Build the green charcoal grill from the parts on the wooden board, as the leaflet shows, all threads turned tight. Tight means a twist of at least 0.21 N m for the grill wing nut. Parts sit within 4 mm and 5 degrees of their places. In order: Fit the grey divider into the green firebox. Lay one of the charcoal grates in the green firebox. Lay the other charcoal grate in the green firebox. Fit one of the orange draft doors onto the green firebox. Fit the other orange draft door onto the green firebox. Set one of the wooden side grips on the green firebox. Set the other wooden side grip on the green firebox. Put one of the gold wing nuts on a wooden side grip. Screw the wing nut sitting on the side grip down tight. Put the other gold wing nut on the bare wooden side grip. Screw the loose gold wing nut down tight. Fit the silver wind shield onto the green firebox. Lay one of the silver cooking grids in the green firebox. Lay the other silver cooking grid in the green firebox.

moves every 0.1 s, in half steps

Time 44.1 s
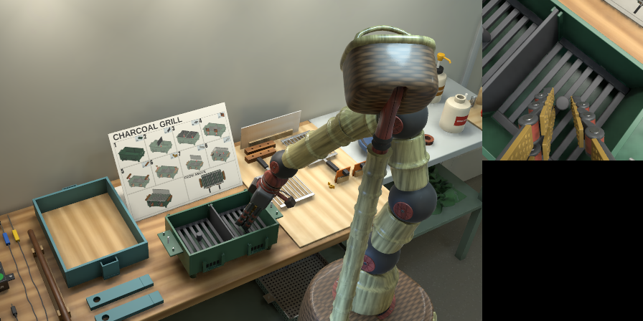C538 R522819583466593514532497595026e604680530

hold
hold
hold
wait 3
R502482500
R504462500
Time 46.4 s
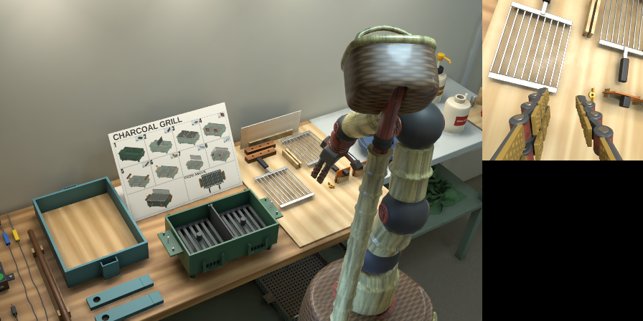C538 R587806629490592538568479570036e610680520

R616512575496522498504
R616512575492520502500
R614512574488520505505
R612514572483518509500
R606514570481518509500
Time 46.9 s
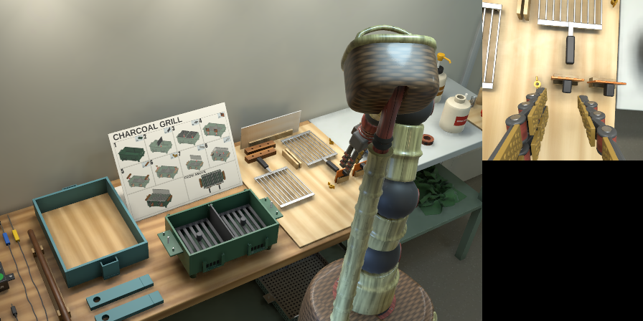C538 R614809648490595529579490560041e610681542

R597516563483516509500
R581516557488514507500
R562516542492510506500
R542514528494508502500
R525510515
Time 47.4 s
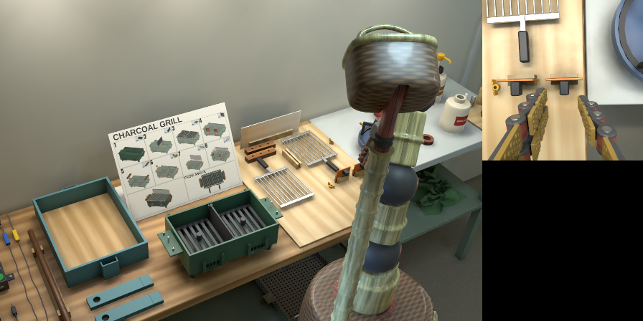C538 R631813660487597520585501553041e618686562

R512506509
R504502500502502500500
R500498498
hold
hold
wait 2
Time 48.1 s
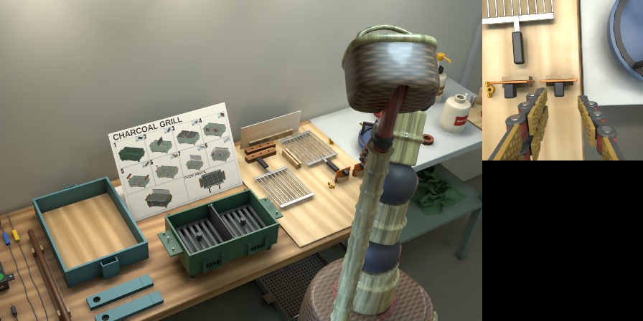C538 R631814661487597521585500552041e618686564

hold
R498496494
hold
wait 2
R496510498500500500484
R494524498
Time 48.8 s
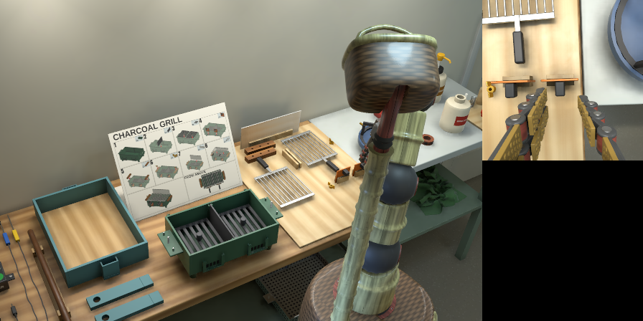C538 R631815661487597521585500552041e618686564

R490538497498502500500
R492540502
R492538502
R496528502
R498512500
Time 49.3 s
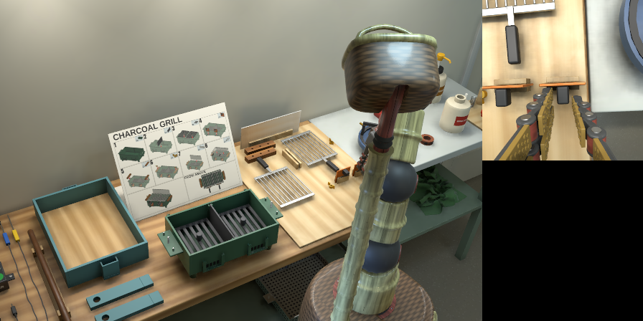C538 R629825661487597520586501551025e619690570

hold
R500496498
R500496498500500498475
hold
R498496498
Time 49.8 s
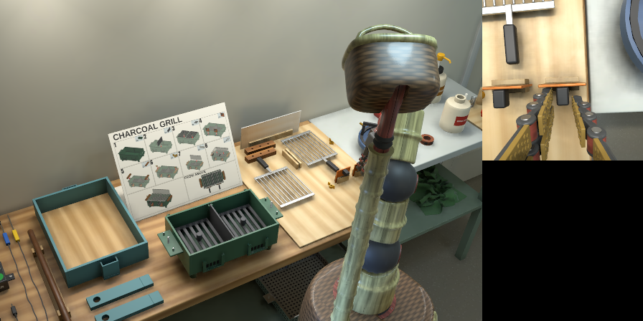C538 R629825662488597520586500551025e619690570

hold
hold
hold
hold
hold
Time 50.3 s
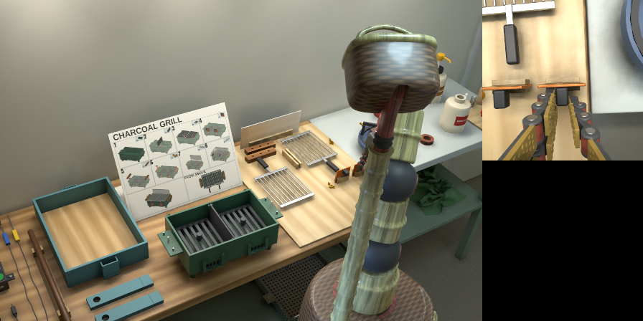C538 R629825661488597520586500551015e619690570

hold
hold
R500480496
R500460496
R500430496502500500500
R496412492
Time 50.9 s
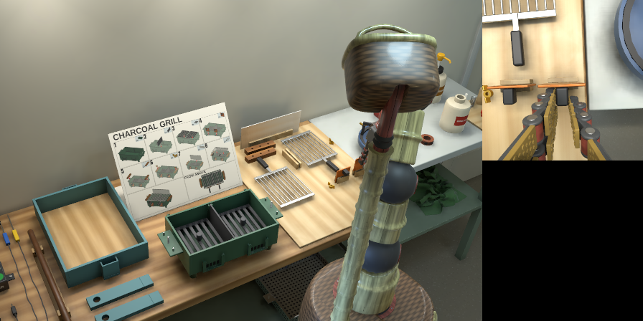C538 R629816661488597521586500551015e618688567

R477412473
R455430447
R430456422
R419470407
R414478399498500502500
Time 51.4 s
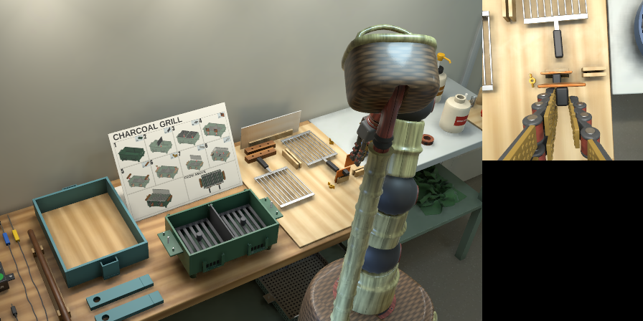C538 R615804645489597522586499551015e611681546

R412480397e479482405
R412480399496500502500
R412480399
R412480397
R410480397498500502500
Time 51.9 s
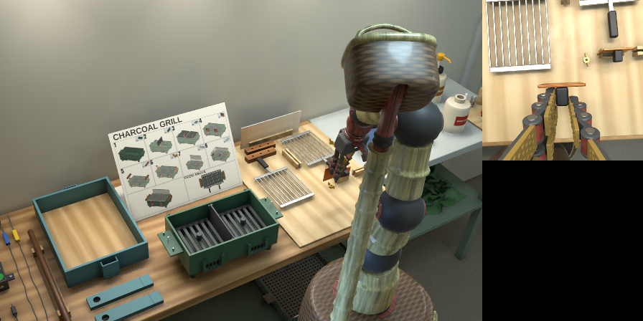C538 R593799620489597521586499550015e609678520

R410480397
R412480399
R411480399
R412480397496500502500
R414480399
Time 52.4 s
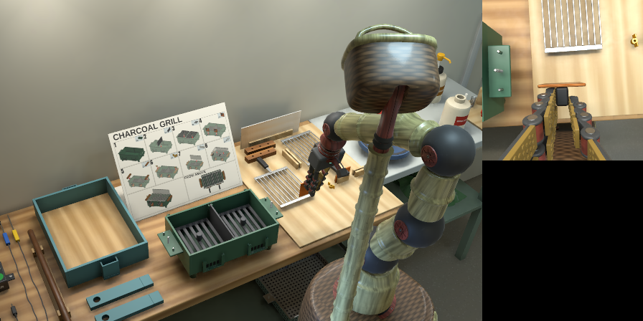C538 R571795595491597521587498550015e621682500

R415482401
R415482403496500504500
R415482403
R415484403
R415488403
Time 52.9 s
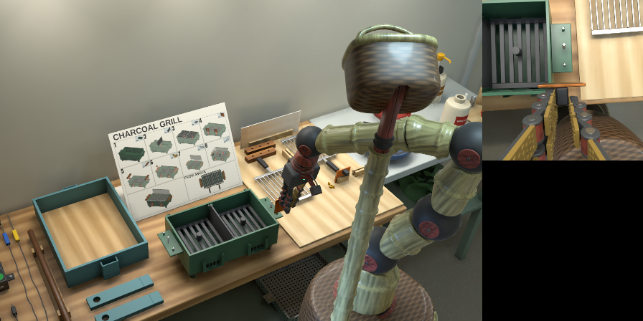C538 R550791571490597521587498549015e639684506

R423500410496500502500
R432516422
R447534439
R462546456
R479548475
